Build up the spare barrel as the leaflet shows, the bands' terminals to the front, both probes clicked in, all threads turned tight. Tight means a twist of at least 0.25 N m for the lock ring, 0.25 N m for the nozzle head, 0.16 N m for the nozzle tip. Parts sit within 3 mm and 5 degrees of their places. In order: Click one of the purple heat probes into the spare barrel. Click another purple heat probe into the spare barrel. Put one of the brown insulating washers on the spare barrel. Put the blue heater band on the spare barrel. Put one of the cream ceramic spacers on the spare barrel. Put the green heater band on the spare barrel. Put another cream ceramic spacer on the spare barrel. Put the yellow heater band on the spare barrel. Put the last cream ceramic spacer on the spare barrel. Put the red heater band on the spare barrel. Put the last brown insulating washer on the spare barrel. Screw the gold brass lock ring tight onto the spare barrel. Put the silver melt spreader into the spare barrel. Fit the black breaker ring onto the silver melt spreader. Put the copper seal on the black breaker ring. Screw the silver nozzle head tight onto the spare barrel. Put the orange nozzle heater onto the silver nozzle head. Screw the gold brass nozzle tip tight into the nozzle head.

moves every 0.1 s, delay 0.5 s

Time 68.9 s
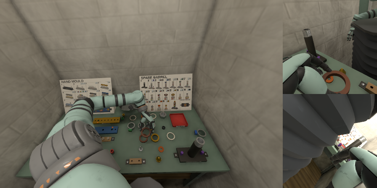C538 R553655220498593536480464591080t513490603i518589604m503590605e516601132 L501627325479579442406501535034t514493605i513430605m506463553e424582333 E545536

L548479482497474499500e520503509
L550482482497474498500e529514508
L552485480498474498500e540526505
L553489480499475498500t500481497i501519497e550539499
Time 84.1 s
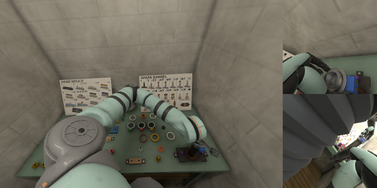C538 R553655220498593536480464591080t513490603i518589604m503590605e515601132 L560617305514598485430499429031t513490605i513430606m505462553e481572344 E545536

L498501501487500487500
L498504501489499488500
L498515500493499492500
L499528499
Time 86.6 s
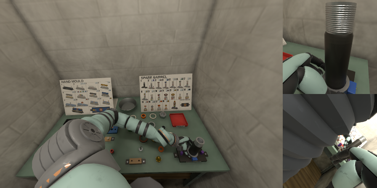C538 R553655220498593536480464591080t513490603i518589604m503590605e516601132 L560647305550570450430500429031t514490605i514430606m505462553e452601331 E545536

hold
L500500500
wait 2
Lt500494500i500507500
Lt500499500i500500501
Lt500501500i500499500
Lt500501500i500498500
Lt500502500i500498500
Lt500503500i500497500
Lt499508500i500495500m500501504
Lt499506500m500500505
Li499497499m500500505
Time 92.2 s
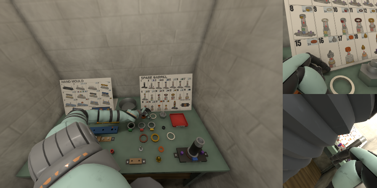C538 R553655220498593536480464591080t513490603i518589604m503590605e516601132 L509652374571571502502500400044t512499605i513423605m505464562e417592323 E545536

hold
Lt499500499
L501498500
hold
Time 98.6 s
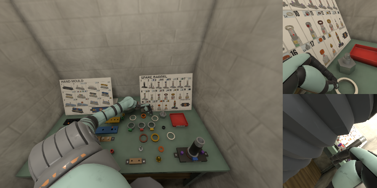C538 R553655220498593536480464591080t513490603i518589604m503590605e516601132 L510647374555571455438499422000t512466605i514457605m505463557e426603320 E545536

L502501498t500530500i498468501m500500504
L502500498t500532500i499467500m500500505
L502500498t500522499m500500503
L502501498t500510499
L502501498
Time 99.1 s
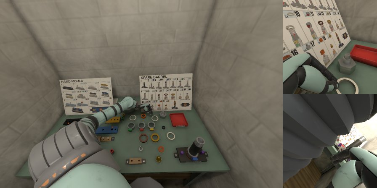C538 R553655220498593536480464591080t513490603i518589604m503590605e516601132 L510648374555570456438500422000t512467604i514456606m505463557e426603320 E545536

L502500498
L502500498i500500499
L502500499t500499500i500501499
L502501499
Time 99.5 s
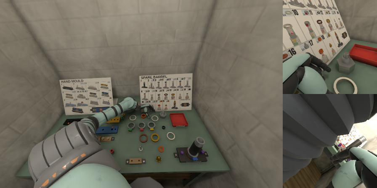C538 R553655220498593536480464591080t513490603i518589604m503590605e516601132 L511649373555570456438500422043t512498605i513423606m505463562e427603320 E545536

L502501498
L502500498501500500500
L502500498
L502500498
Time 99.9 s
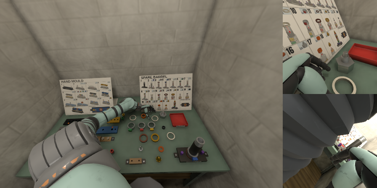C538 R553655220498593536480464591080t513490603i518589604m503590605e516601132 L512650373555571456438500422045t512500604i513422606m505463562e427604319 E545536

L501500498
L501500498
L502501499
L502501499
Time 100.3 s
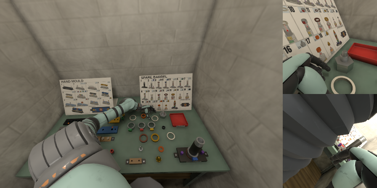C538 R553655220498593536480464591080t513490603i518589604m503590605e516601132 L512651372555571456438500422044t512499604i513422605m505463562e428605319 E545536

L502500498
L502500498
L502501498
L502501498
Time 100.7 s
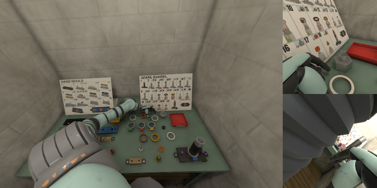C538 R553655220498593536480464591080t513490603i518589604m503590605e516601132 L513651371555571456438500422044t512499604i513422605m505463562e428605319 E545536

L502500498
L502500498
L502501498
L502501498
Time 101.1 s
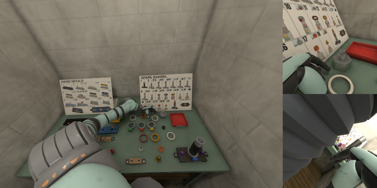C538 R553655220498593536480464591080t513490603i518589604m503590605e516601132 L514652371555571456437500422044t512499604i513422605m505463562e429606319 E545536

L501500498
L501500498
L502501498
L504502497
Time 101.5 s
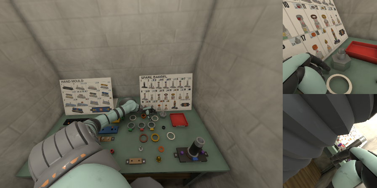C538 R553655220498593536480464591080t513490603i518589604m503590605e516601132 L515653370555571456437500422044t512499604i513422605m505463562e429606318 E545536

L504503497
L503502498
hold
hold
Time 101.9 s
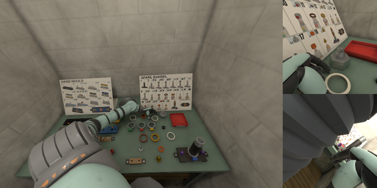C538 R553655220498593536480464591080t513490603i518589604m503590605e516601132 L515654370555571456438500422044t512499604i513422605m505463562e429607318 E545536

L500500499t499497500i500504500
Lt499495500i500506500
Li500507500
Lt499495500i500507500
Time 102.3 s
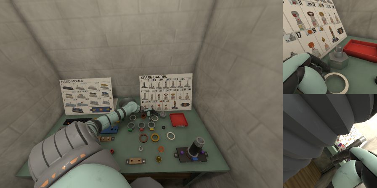C538 R553655220498593536480464591080t513490603i518589604m503590605e516601132 L516655369555571456437500422044t513499604i513422605m505463562e431607318 E545536

Lt499495500i500506500
Li500506500
Lt499496500i500506500
Lt499496500
hold
Lt499489500i500510499m500500498
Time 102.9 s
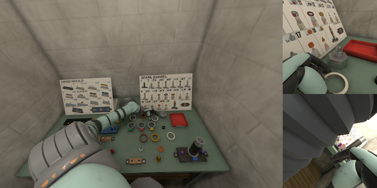C538 R553655220498593536480464591080t513490603i518589604m503590605e516601132 L516655369555571456437500422037t514496604i513429605m505463562e431608318 E545536

Lt500483499i501516498m500500497
Lt500481498i501517497
Lt500481498i501518497m500500497
Li501518497
Lm500500497
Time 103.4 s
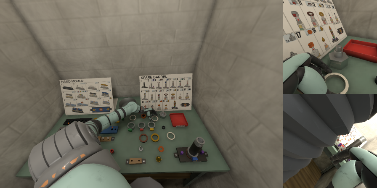C538 R553655220498593536480464591080t513490603i518589604m503590605e516601132 L516655369555571456438500422033t514494604i513432605m505463562e431608318 E545536

hold
hold
L500486499t500481497m500500498
L501470498500501501500
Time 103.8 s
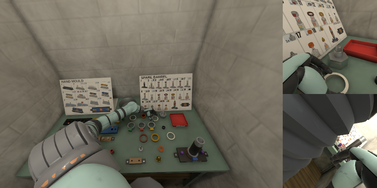C538 R553655220498593536480464591080t513490603i518589604m503590605e516601132 L516655369555571456438500422031t514492605i513434605m505463558e431608318 E545536

L503456495500503500500
L507448491500505500500i502519497m500499498
L511447485499505500500
L514449480499505499500
L518453475500506499500
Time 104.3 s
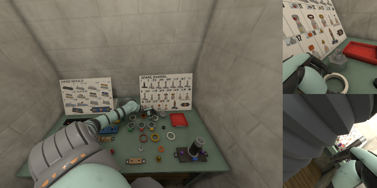C538 R553655220498593536480464591080t513490603i518589604m503590605e516601132 L516651369555571456437500422031t513491605i513434605m505463555e429606318 E545536

L522456471500506500500
L525461467499506500500
L526466463499506500500
L528470461500506500500
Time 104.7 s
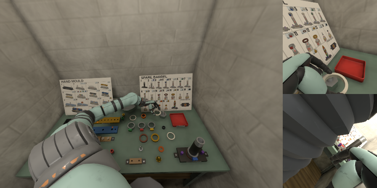C538 R553655220498593536480464591080t513490603i518589604m503590605e516601132 L520630364552571453433500426031t513491604i513433605m505462553e423596324 E545536

L529474459500506499500
L530479457499505499500e525506509
L531483455499505500500
L532487455500506500500
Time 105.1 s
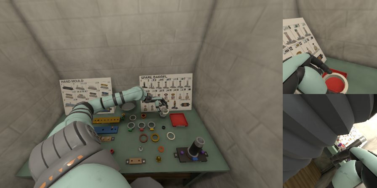C538 R553655220498593536480464591080t513490603i518589604m503590605e516601132 L530612350548571448427500432031t513491604i513433606m505462553e423587330 E545536

L532493455500506499500
L532501455500505499500
L530508458500505500500
L522517468500505500500e528523489
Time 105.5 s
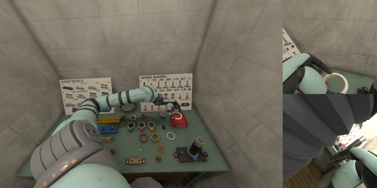C538 R553655220498593536480464591080t513490603i518589604m503590605e516601132 L542602332544571445422500438031t513491604i513433606m505462553e431585335 E545536

L512521481500503500500
L505514491
L501504497500501499500
L499499500
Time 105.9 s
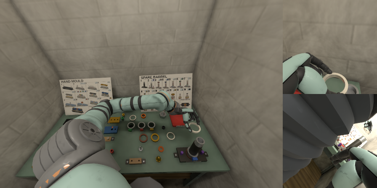C538 R553655220498593536480464591080t513490603i518589604m503590605e516601132 L556602312539571441417500445031t513491604i513433606m505462553e447591337 E545536

L499498501500500500500
hold
L500500500
L499507500
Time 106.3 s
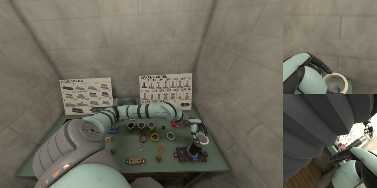C538 R553655220498593536480464591080t513490603i518589604m503590605e515601132 L562609305536571440414500448031t513491604i513433606m505462553e456599334 E545536

L498514500500500499500
L498519499
L499522499
L500524499
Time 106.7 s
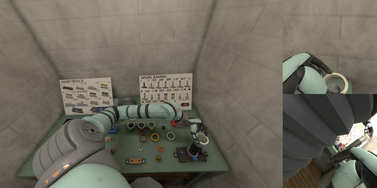C538 R553655220498593536480464591080t513490603i518589604m503590605e516601132 L562609305536571440414500448031t513491604i513433606m505462553e455599334 E545536

L500526500
L499531500
L499537500
L499536499
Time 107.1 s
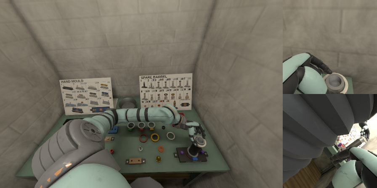C538 R553655220498593536480464591080t513490603i518589604m503590605e516601132 L561616305537571439414501449031t513491604i513433606m505462553e454602331 E545536

L500530500
L500522500
L499513500
L499506499
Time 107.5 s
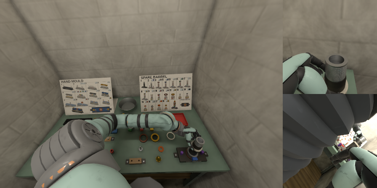C538 R553655220498593536480464591080t513490603i518589604m503590605e516601132 L561630305537570439414501449031t513491604i513433606m505462553e452606327 E545536

hold
L500499500
hold
Lt500486499i501515498
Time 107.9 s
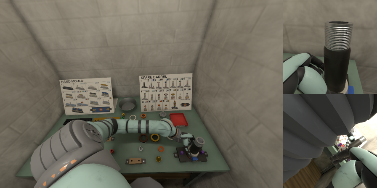C538 R553655220498593536480464591080t513490603i518589604m503590605e516601132 L561642305537570439414501449031t513491604i513433606m505462553e451610322 E545536

Lt500495500i500505500
Lt500501500i500499500
Lt500501500i500499500
Lt500501500i500498500
Lt500502500i500498500
Lt500505500i500494500m500500501
Lt500508500i500491500m500501505
Lt499506500m500500505
Lm500500505
Lm500500505
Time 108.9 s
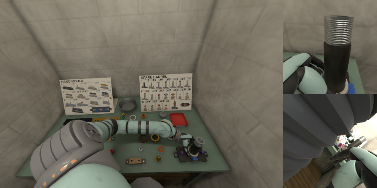C538 R553655220498593536480464591080t513490603i518589604m503590605e516601132 L561643305537571440414501448035t513493604i513431606m505462553e451611322 E545536

Lt500499500
L499498500
hold
L499497501
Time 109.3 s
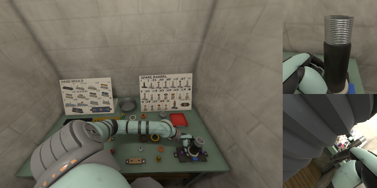C538 R553655220498593536480464591080t513490603i518589604m503590605e516601132 L561643305537571440414501448046t513500605i513422606m505463557e451611322 E545536

L495489508
L488481517m500500501
L474478526501502500500
L462478532501504501500e466466521
L454482533502506502500e462462518
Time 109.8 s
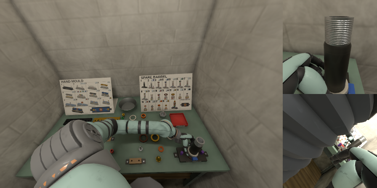C538 R553655220498593536480464591080t513490603i518589604m503590605e516601132 L561643305537571440414501448045t513500604i513422606m505463562e451611322 E545536

L451485533503508502500e462461513
L449489532504511502500e465466506
L449492531505513502500e469472500
L449494530506515503500e474478497
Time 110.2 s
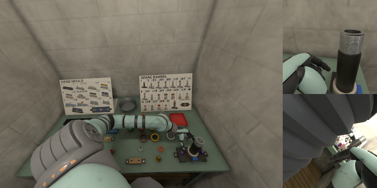C538 R553655220498593536480464591080t513490603i518589604m503590605e515601132 L554637312536571440414501449045t513500604i513422606m505463562e445604328 E545536

L448495529507516503500
L447498528507518502500
L447500528508519502500
L447503527509520501500
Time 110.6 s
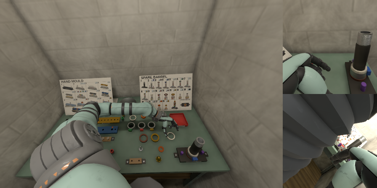C538 R553655220498593536480464591080t513490603i518589604m503590605e516601132 L533631327527575440408501460045t513500605i513422606m505463563e428588333 E545536

L447506526510522501500
L447511523511523500500
L450516519511522499500
L463521512509519499500
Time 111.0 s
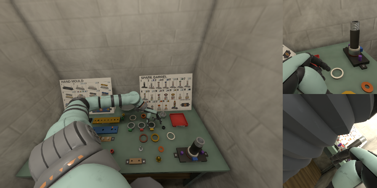C538 R553655220498593536480464591080t513490603i518589604m503590605e516601132 L509630340511582444402501482045t513500605i513422606m505463563e418579331 E545536

L478522504507515500500
L490514500504509500500
hold
hold
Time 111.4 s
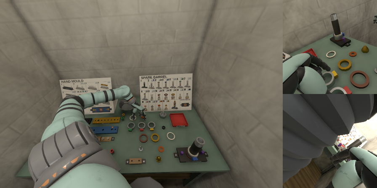C538 R553655220498593536480464591080t513490603i518589604m503590605e516601132 L485633351495590457401501514045t513500605i513422606m505463563e414575329 E545536

hold
L499507497500500501500
L498515495
L498518494
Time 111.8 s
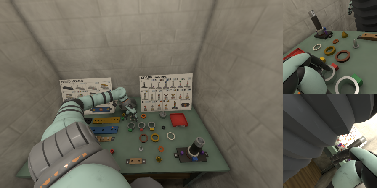C538 R553655220498593536480464591080t513490603i518589604m503590605e516601132 L474642355488594468406501535045t513500605i513422606m505463563e414579328 E545536

L499517493
L499514494
L499509496
L500504497
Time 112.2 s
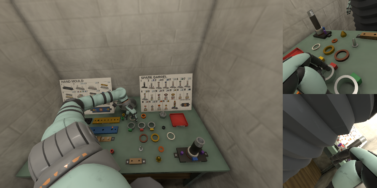C538 R553655220498593536480464591080t513490603i518589604m503590605e516601132 L473643354488594468407500536045t513500605i513422606m505463563e414579328 E545536

hold
hold
hold
Lt500495500i500503500
